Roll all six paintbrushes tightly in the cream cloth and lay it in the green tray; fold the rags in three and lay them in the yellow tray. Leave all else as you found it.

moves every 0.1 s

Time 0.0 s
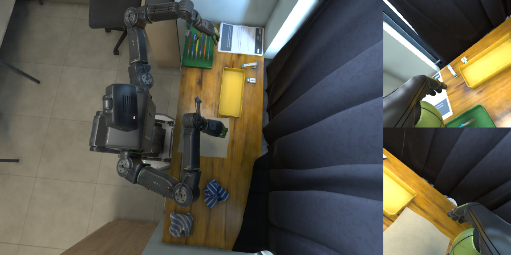C579 R528738298500600501600500492096t515488623i521606624m504606625r487607622l472604602e495701223 L519733416499600500400499508096t515512623i521394624m504394625r487393622l472396602e427713435

R500499499 L500499499
B495500500
B483500500
B467500500
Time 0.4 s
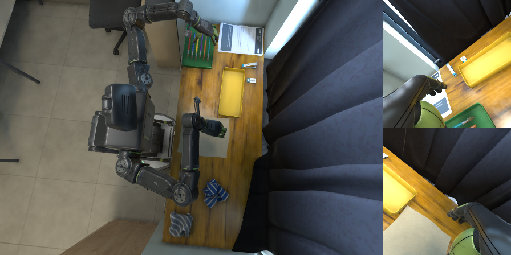C579 R525739298499600501600501492096t515488623i521606624m504606625r487607622l472604602e492700223 L517734417498600500400498508096t515512623i521394624m504394625r487393622l472396602e425713435

B455500500
B448500500
B448500500
B453500500
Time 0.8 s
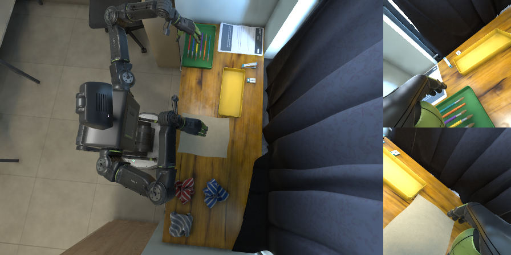C579 R501738300501600500600499493096t515488623i521606624m504606625r487607622l472604602e471700225 L492733418500600500400500508096t515512623i521394624m504394625r487393622l472396602e404713436

B466500500
B483500500
hold
hold
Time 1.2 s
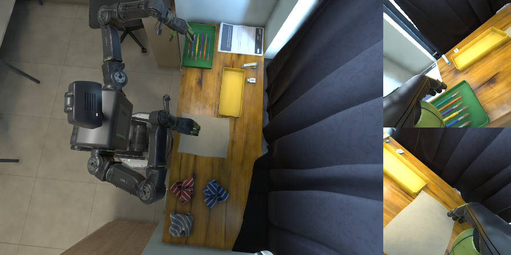C579 R495738300500600500600500492096t515488623i521606624m504606625r487607622l472604602e462701225 L486733419499600500400499508096t515512623i521394624m504394625r487393622l472396602e395713437

hold
hold
hold
hold
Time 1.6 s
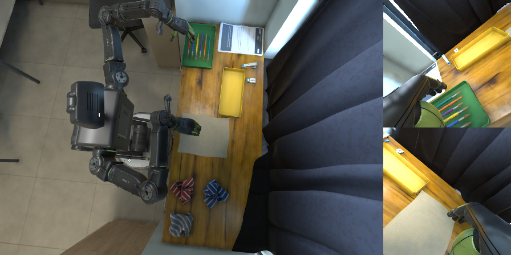C579 R495738300500600500600500493096t515488623i521606624m504606625r487607622l472604602e462700225 L487733419499600500400499508096t515512623i521394624m504394625r487393622l472396602e395713437

hold
hold
R500499499 L500498499
R500495499e500495501 L500494499e500496500
